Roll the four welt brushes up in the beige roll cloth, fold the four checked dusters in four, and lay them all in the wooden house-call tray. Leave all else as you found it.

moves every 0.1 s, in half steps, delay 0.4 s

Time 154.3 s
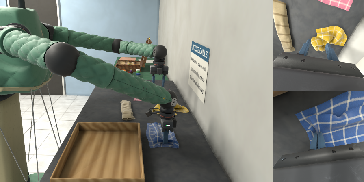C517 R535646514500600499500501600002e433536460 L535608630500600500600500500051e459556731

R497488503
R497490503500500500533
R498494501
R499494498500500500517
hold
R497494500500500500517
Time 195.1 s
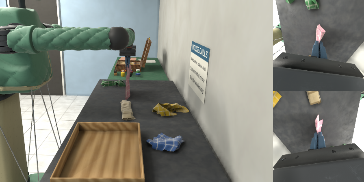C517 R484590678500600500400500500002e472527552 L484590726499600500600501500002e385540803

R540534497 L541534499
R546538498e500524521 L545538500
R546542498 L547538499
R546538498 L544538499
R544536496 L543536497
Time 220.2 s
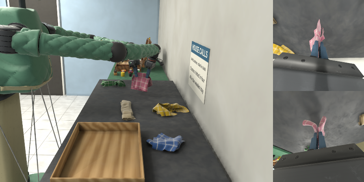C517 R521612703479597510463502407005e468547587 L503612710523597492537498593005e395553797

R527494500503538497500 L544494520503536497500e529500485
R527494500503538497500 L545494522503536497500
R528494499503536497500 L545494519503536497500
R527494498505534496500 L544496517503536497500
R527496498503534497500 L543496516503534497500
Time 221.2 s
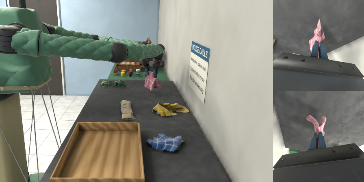C517 R536611704494597524415507448005e468547584 L526611721518597483585493552005e405554792

R530498503500530494500 L549498511502530493500
R530500503499530493500 L549500511502530493500
R527498503499528493500 L548500509501528492500
R524500503501526492500 L543500507501524492500
R521500503501522492500 L538500507502520490500e539508469
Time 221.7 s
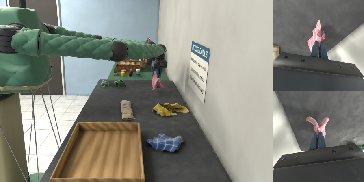C517 R543612705504596526404511474004e468546586 L538612724516597479596490526005e413555786

R514502501502516490500 L528502505502516490500
R507502499501510489500 L517502504502510490500
R499506498501506489500 L503506500504506489500
R493508498501502489500 L496506498502502487500
R486512496501500486500e498510510 L487510498501500486500
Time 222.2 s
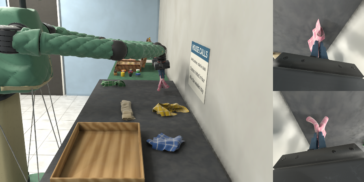C517 R551613707515596524402517496004e468545589 L550613727517596476598483504005e420556781

R480516496500500484500 L482514500500500484500
R476518497500500484500 L477520498500500484500
R475520498500500484500 L475520498500500482500
R473520497500500482500 L473522500500500482500
R472522498500500482500 L470522499500500482500
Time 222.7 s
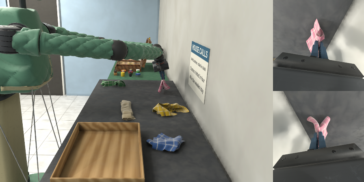C517 R550616707527593525404528500004e469544585 L550616727526594476596473500005e415558785

R469522498499500480500 L470524499499500480500
R468522496499500480500 L467522499500498479500
R465524496500500479500e498510507 L465524499500500479500
R462526496500500476500e498512510 L460526497500500476500
R460526497500500476500e496516511 L459526499500500476500
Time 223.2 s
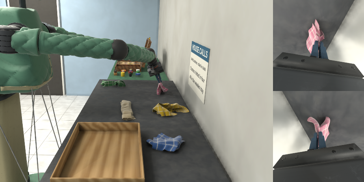C517 R544623707541588524409542500004e470544580 L544622727541588476591458500005e404560791

R458526497500500476500e496520517 L457526500500500476500
R459522496499500477500 L459524499500500476500
R460520497499500477500 L460522497500500476500
R460520497499500477500 L459520499500498476500
R463518497500500479500 L462516499499500477500
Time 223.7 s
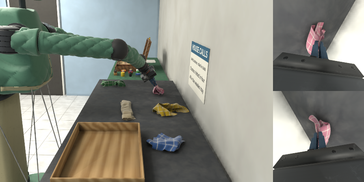C517 R535630707558577525420560500004e470543578 L535630727558578476580440500005e391562797

R465514496500500479500 L462516499500500479500
R462514496500500479500 L460516497500500479500
R462514496499502477500e491528523 L460516497499500477500
R463512497500502479500e491526526 L462514499500500479500
R466510498501500480500e492522528 L465512499501500480500
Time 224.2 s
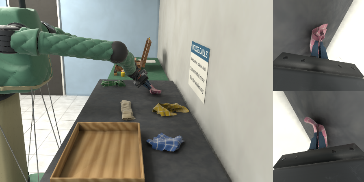C517 R526636707572565525433575500004e470548578 L526635728572565476567425500005e379564801

R472508498500500484500e493520525 L469508498501498483500
R479506497499500487500 L476506497499498487500
R485502498499500490500 L483502499499500490500
R490500495
R495498497
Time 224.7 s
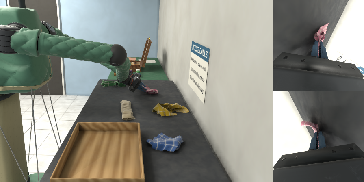C517 R517640707583550525448586500004e468552581 L517639727583551476552415499005e368571803

hold
hold
hold
R497496497500500500514 L496496498500500500514
R497496497500500500504 L496496498500500500504
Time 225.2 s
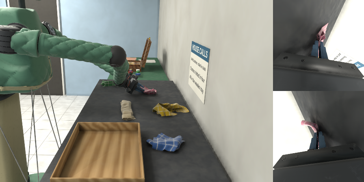C517 R514641707585546525453588500004e468553582 L514641727585546476547412500005e365574803

R497496497500502500510 L496496498500500500510
R496496498 L496496498
R494494500500500500514 L496494498502500499511
R493494498 L495494497
R490492498 L489492499
R483490496 L482490500
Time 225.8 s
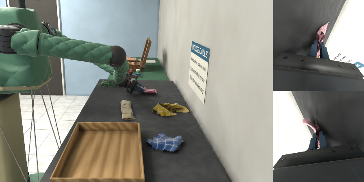C517 R514641707586546524453588500014e468553583 L514640727585546476548412500015e365573803

R472488492 L471488504498500501500
R460486490500500503500 L460488506498500504500
R453484488501500504505e500498500 L453484509500500506503
R453482488500500506500e502490499 L450482509501500504500
R460480487500500506500 L457480508500500506500
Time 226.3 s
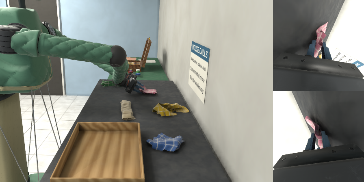C517 R511639706585546524453588500022e468552582 L511639728585546476548412500021e362571804

R468480488501500507500 L467482508501500507500
R480476489501500510500 L481476509501498510504
R491476487501502513500 L491476508501498513500
R499470487499502517504 L498468504502500517500
R501466489498502523500 L501466504503498521500
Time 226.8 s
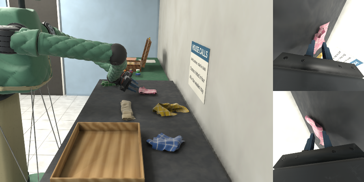C517 R500635703583550524448586500027e469549578 L500635730583550476552415500024e356560808

R502462487497502527507e505472485 L501462504502498527505
R502462487496502532500e504470486 L501462504502498533500e530482498
R502462487498502534503 L503462503503498534503e537490494
R504464486496504535500 L505464503503496534500e540504491
R505472485496504535503 L504474502505496536504
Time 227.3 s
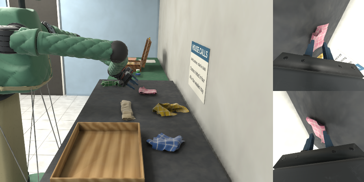C517 R500628700573564522434575500034e471543572 L500628733574564478566425500033e358552809

R505476488496502532500 L504476505503498534500
R508482482496502532500 L508482506505498533500
R510488481495502531500 L511490506505498530500
R519492476495502531504 L519492510506498532503
R525496473493502532500 L525492513506498534500
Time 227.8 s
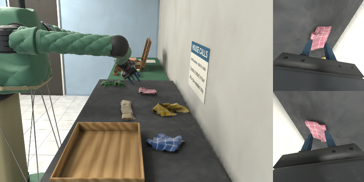C517 R502621698551584518414552500040e472537566 L502621734551584482586448500040e366551808

R529494472493502535500 L529494512506498534500
R533494471493502535500e498518513 L532494512508498533500
R532494472494502529504 L532494512508498530504
R527492474494502527500 L529492512508498527500
R523494477496500522500 L525494510507498523500
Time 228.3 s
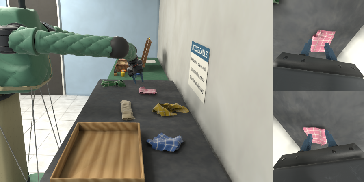C517 R507620692524596513403525499044e472540562 L507619737524596487597476500043e381557802

R518494481496500517500 L519494507506500516500
R511496488498500510500 L511494504504500510500
hold
R497496497500500500505 L497494500503498500506
L496496498502500499500
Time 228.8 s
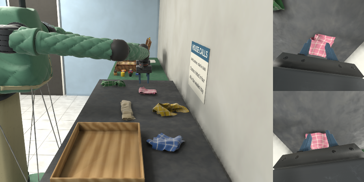C517 R515619686501600508400502500048e472542563 L515619741502600492600498500047e397560795

hold
hold
R499498498500500500505 L500498497500500500497
R499496498500500500505
R497496497
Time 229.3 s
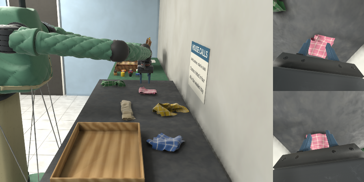C517 R515619686500600507400500500048e472543563 L515619741500600493600500500053e398560794

R497496497500500500497
hold
hold
R499496480499502498500 L500496484500494500497
R498494462497504500500 L502496469503486500494
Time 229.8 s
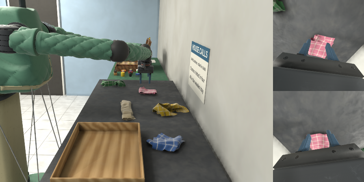C517 R515619686500600507400500500050e472543563 L516619741500600493600500500050e398560794

R500492442497504500500 L505494454503482500500
R498492433e503496463 L505494445503480500500
R500492423497504500500 L506496439503476500500e542518472
R499492419497504500500 L506496434503472500496
R499492413497504500500 L509496428503470500500
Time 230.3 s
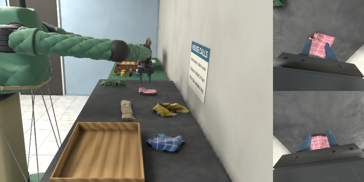C517 R516618679500600506400500502050e472542557 L516619736500600494600500508044e401561792

R499494408496504501500 L509498426503468500497
R500492405496504501500 L511498421503466500500
R500492399496504501500e490494434 L511496419504464502500
R500492399497504500500e489492435 L510496417504464502500
R501490401497504500500e485496434 L511496419503464500495e556520449
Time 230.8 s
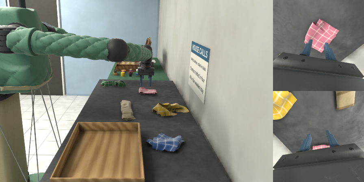C517 R516617658500600503400500505050e471539539 L519619719501600497594500533037e410565786

R500494402e483502435 L510496420500464500500e553518448
R501494409497502500500 L510496423501466502500e552516447
R500496412 L509498426501466502500e549524444
R500494418 L511496430502466499495e548520445
R501496422 L510498433500466500500e543522446
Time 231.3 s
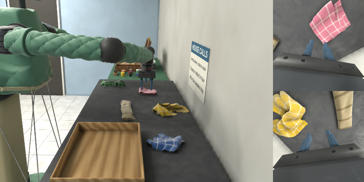C517 R517616632501600501400501508050e467536517 L523618698501600499579500562032e422570776

R504496422498498501500 L512500431500468500497
R506496421 L513502430500466500500
R507498420500496500500 L512504429500464500497
R509498416500496500500 L514508424500460500500
R510496417500494500500e477504459 L514510424502460499500
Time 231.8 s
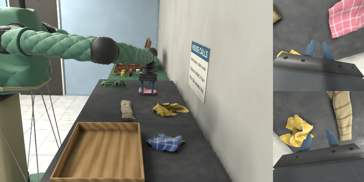C517 R518616611501600500400501508050e461534500 L526619679500600500556500583024e432574764

R510496420500494500500e480502465 L515512426502462499500
R513496420500494500500e477500462 L515512426499462498495
R511500421500494500500 L512518429499462498500e537530430
R513494430500492500500 L515512434500464500497
R513494433500492500500 L513512439500466500500
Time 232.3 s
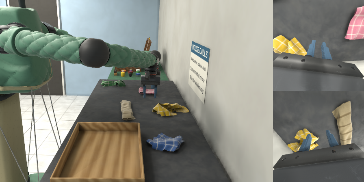C517 R521615590500600500400500504050e453533485 L530622660500600501524499597021e441579749

R511498440500492500500 L510518444500468500497
R511496445499492498500 L511518451500470497500
R509496452499492498500 L510516457500472497500
R508498464500494500500 L508516467499478498500
R509496471498494501500 L505516472500482500500
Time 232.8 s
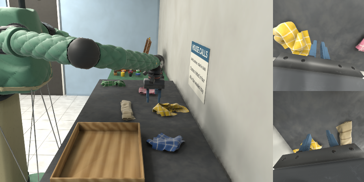C517 R524616571500600500400500497050e446533474 L534627643499600500492500600010e448585735

R507496478498494501500 L503518482500484500500
R506496482500492500500e508500509 L501518483499486498503
R505498485500492500500e507502508 L501520489499488498500e506510473
R507494486499492498500 L501522489500490500500
R504494489499494498500 L501520492500492500495
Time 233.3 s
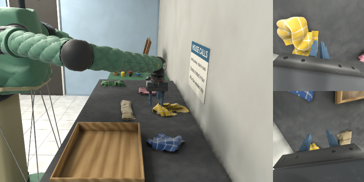C517 R527615561500600500400500491050e442534470 L536632634500600501472499596010e450589726

R502498490500494500500 L499522493500492500500
R503498495500496500500 L500516494
R503496497500496500500 L500510497499496498500
L497504500
hold
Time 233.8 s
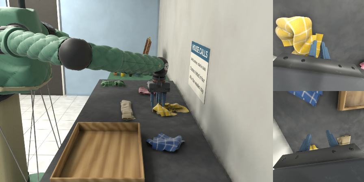C517 R529616557500600500401500484050e441533469 L537638631500600501463499593010e450592722

hold
hold
hold
hold
hold
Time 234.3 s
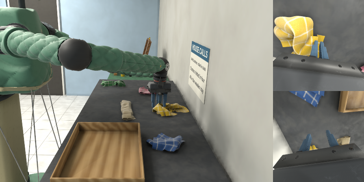C517 R530616556500600500402500483050e441533469 L537640630500600500462500592007e449593722

hold
R497496505 L498498504
R495496507
L498498504
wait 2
L494500502500500500504
L493506504500500500503
L490512506500500500503
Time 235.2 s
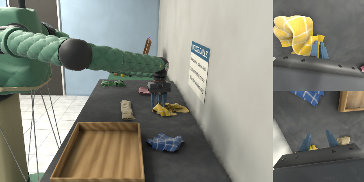C517 R529616557500600500402500483050e441533469 L537640631500600500462500592007e449593722

L490512506500502500489
L491512505
L494510502
L497510503
L497510503
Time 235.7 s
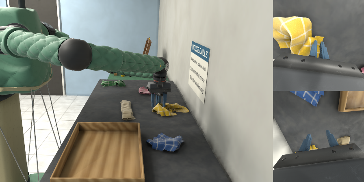C517 R529616557500600500402500483050e441533469 L536643631500600500462500593010e448594723

L498506501
L498504501
hold
L497502503
hold
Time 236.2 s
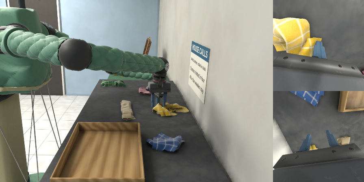C517 R529616557500600500402500483050e441533469 L536646632500600500463500593000e447596723

hold
L495502510500506500500
L490502519500512500500
L487502527501518502500
L485502534501524502500
L483502541500528500500
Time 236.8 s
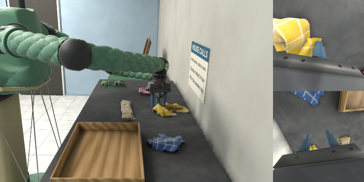C517 R529616557500600500402500483050e441533469 L535646632500600500464500593000e447596724

L481502543500530500500
L481502545500530500500e491488529
L481502545501532502500
L481502548501530502500
L480502544500530500500
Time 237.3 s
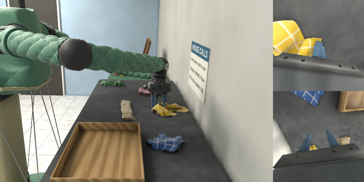C517 R529616557500600500402500483050e441533469 L532646640500600500484500599000e444594732

L481502543500528500500
L479502542501528502500
L477502544501528502500
L477502547500530500500
L477502549500530500500
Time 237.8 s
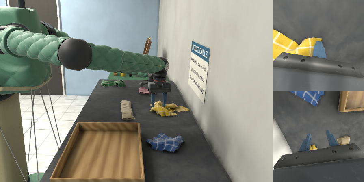C517 R529616557500600500402500483050e441533469 L528646651500600500511500599000e440591742

L475502551500530500500
L475502548501530502500
L475502548501530502500
L476502545500528500500
L477502541500526500500e487488525
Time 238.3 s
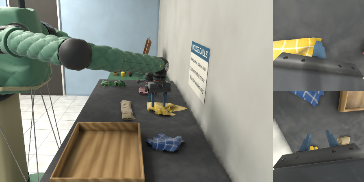C517 R529616557500600500402500483050e441533469 L523646662500600500537500593000e434588753

L480502538500522500500
L482502531500520500500
L486502523501514502500
L489502518501510502500
hold
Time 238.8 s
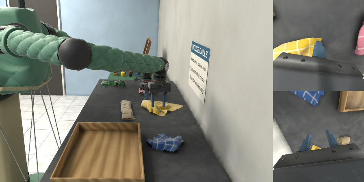C517 R529616557500600500402500483050e441533469 L518646672500600500558500582000e428585762

hold
hold
hold
R502498514500496500500 L499494498500502500514
R508498530500492500504 L499486496500502500522
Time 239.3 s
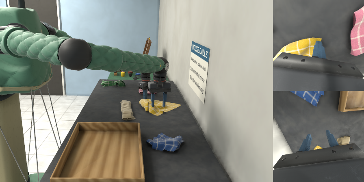C517 R529616557500600500402500483050e441533469 L516646676500600500564501577000e426583765

R512498545500486500500 L502476490502502499500
R516498552500482500500 L502466487502502499510
R517498559499480498497e543506561 L504462486500502500500
R518496566499480498500e546506568 L505460485500502500511
R522496574502478499500e547508573 L504462483500504500500
R522502577500476500500e546518577 L501470483500504500511e522500483
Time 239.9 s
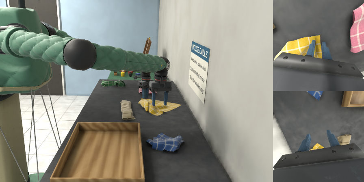C517 R532616566500600500404500474054e446534475 L517642674500600500565500576032e427582764

R525494574500476500500e544514578 L504470489e518488481
R523494578500476500500e541508581 L503474492
R518504569502476499500 L496496495
R518496566502478499505
R517496559500480500500 L499494498
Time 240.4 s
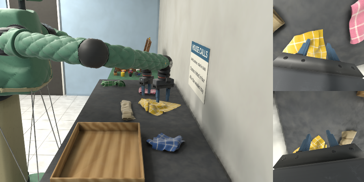C517 R539615585500600499411500454051e456534491 L519633670500600500567500574054e431579763

R515498551500484500503
R510498536502488499500
R507498526502492499500
R502498511
hold
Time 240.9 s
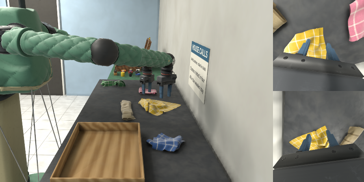C517 R544616601500600499421499439054e463536506 L518632670500600500567500574054e431579762

hold
hold
hold
hold
hold
hold
